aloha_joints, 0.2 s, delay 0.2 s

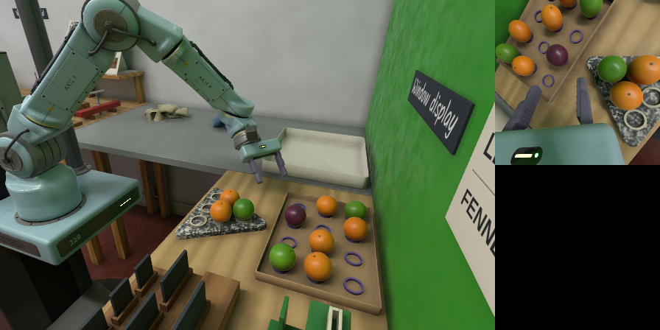R joints -10 39 27 102 -100 72 -68, 618 149 101, 54 -49 -69, -72 -69 -7, 58. Torso joints 474. Base. Camera 773 -408 426, -29 85 -45, 94 33 2
[-0.170, 0.682, 0.466, 1.778, -1.741, 1.259, -1.181, 0.81, 0.474, 0.000, 0.000, 0.000]

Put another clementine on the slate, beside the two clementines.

[-0.216, 0.860, 0.430, 1.430, -1.764, 1.289, -1.440, 0.81, 0.474, 0.000, 0.000, 0.000]
